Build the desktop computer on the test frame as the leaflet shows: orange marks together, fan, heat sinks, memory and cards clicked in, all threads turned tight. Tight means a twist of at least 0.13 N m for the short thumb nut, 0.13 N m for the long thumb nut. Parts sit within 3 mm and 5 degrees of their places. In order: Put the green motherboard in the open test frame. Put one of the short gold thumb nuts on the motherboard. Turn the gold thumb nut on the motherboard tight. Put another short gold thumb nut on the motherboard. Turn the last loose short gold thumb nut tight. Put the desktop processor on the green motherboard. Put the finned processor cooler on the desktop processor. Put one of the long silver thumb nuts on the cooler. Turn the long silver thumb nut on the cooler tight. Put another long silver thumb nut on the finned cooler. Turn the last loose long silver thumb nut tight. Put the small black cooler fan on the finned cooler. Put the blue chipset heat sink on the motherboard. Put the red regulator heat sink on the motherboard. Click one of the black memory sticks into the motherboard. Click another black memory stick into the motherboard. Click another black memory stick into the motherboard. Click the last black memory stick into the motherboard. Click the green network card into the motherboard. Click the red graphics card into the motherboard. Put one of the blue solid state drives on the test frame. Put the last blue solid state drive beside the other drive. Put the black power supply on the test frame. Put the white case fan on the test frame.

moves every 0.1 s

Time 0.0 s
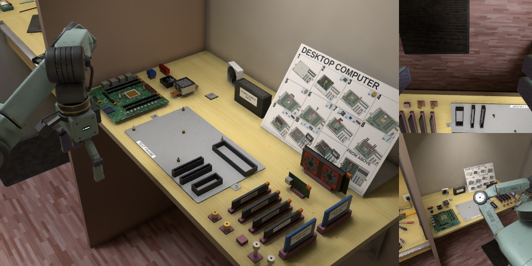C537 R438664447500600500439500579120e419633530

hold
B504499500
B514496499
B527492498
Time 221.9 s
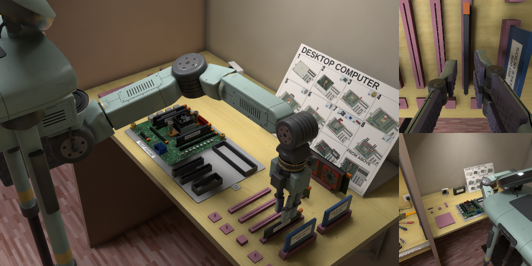C537 R554707453500600500558500419020e497652523

hold
hold
R502510501
R503518501500500499500
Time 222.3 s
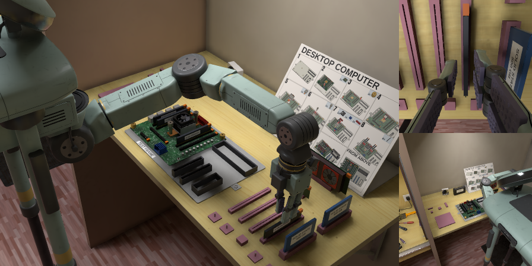C537 R555708453500600500558500419020e498653523

R502521501
R500517501500500500480
R500511500
R500505500
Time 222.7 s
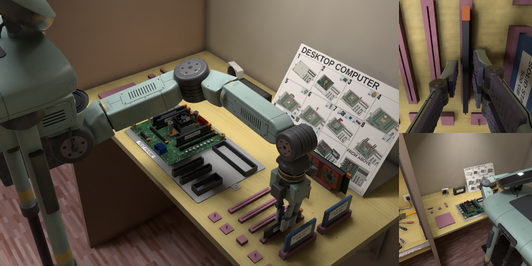C537 R555716453500600500558500419015e498656523

hold
hold
hold
hold
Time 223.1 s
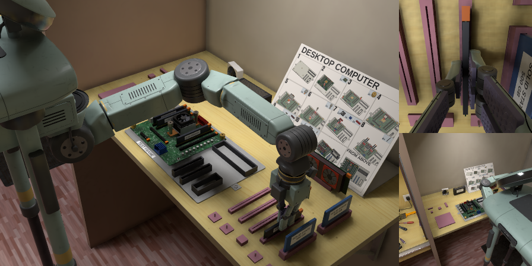C537 R555717453500600500559500419006e498656523

R497489504
R493478511
R482477530e484490529
R473484544
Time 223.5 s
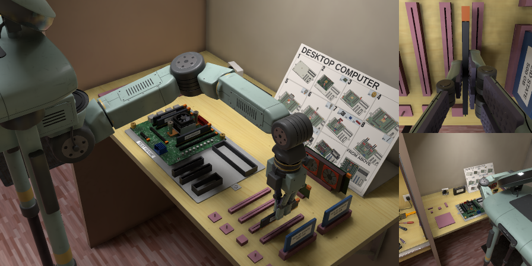C537 R553711457500600500558500419006e495653529

R468492552
R466495554
R465496555
R464497557
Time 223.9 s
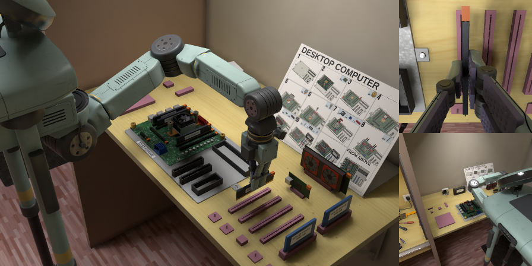C537 R539707479501600500558499419006e479650551

R464497556
R465497555e450505538
R465497555
R465497557
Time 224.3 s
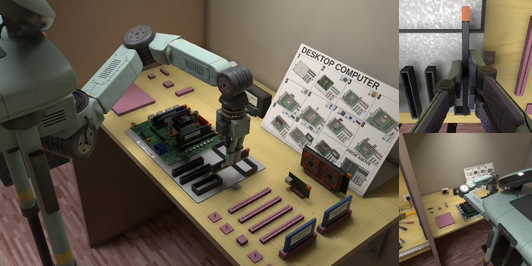C537 R523706506501600500558499419006e457652568

R465496556
R465497555
R465501555
R467505553e446517514
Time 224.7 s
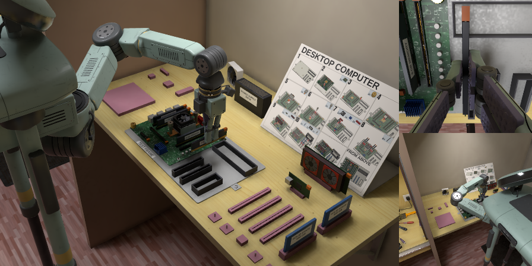C537 R508705530501600500558499419006e432655578

R477512537e463517509
R488519520
R496515508
hold
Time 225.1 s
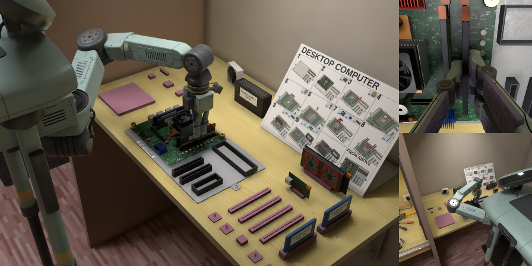C537 R501711541500600500558500419006e421661581

hold
hold
R500502500
R500504500
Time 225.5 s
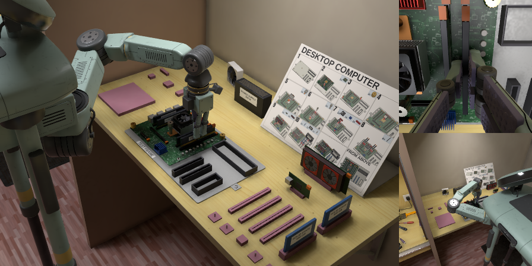C537 R501711541500600500558500419006e421661581

R500505500
R500504500
R500503500
R500503500
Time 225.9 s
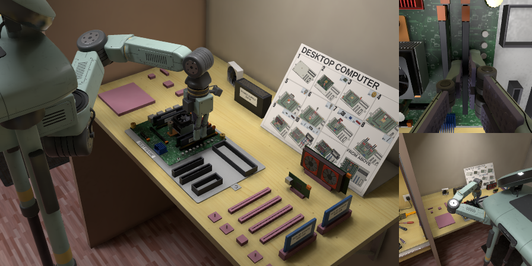C537 R501713541500600500558500419006e421661581

R500505500
R500506500
R500507500
R500509500
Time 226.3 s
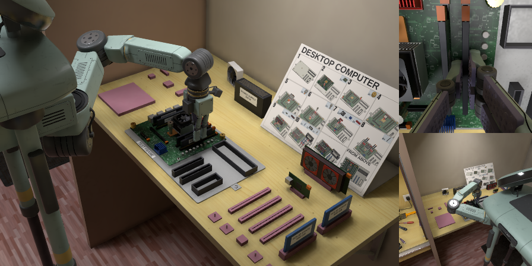C537 R501714541500600500558500419006e421662581

R500511500
R500513500
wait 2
R500510500
R500508500
